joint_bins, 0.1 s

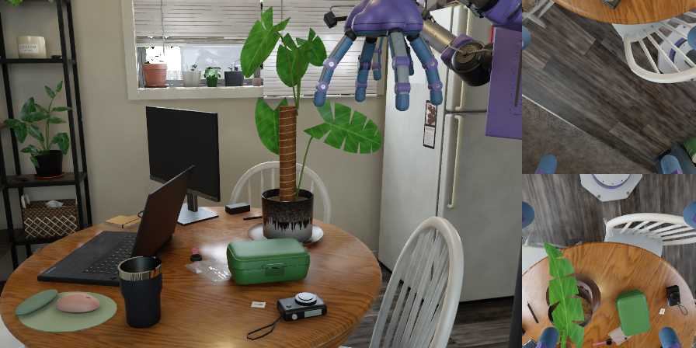R joints 28 121 128 -78 116 162, 302 -345 1296, -8 16 -98, 97 23 -4, 193, tips 0 -106 179, 106 0 179, 0 106 179, -106 0 179. L joints 98 -23 15 125 146 -155, 723 -45 1252, 0 -1 -100, -50 -86 0, 195, tips 0 110 179, 110 0 179, 0 -110 179, -110 0 179. Camera 1389 515 1299, -56 -80 -22, -81 58 -1

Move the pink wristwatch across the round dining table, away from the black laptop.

126 127 129 139 111 130 226 128 129 128 126 128 128 128 126 128 130 128 128 125 128 133 123 133 124 255 128 128 128 128 128 128 128 128 128 128 128 128
